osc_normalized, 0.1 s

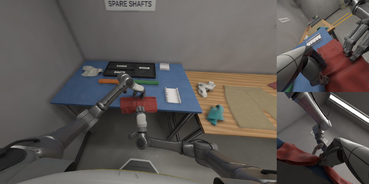R 511 39 15, 93 13 -34, 34 5 94, 0, tips 17 42 136, 27 53 135, 7 54 135, -11 51 132. L 616 37 17, 0 -3 -100, -14 99 -3, 28, tips 13 -16 134, 25 -63 135, 7 -58 136, -11 -58 132. Base. Head 5 48. Camera 133 8 630, 66 6 -75, 9 -100 0

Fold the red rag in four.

[0.000, 0.000, 0.000, 0.000, 0.000, 0.000, 0.99, 0.000, 0.000, 0.000, 0.000, 0.000, 0.000, 0.000, 0.000, 0.000, 0.000, 0.000, 0.000, 0.002, -0.004, 0.003, 0.000, 0.000, 0.000, 0.81, 0.000, 0.000, 0.000, 0.000, 0.008, 0.003, 0.000, 0.010, 0.000, 0.000, 0.012, 0.000, 0.000, 0.000, 0.000, 0.000, 0.000]
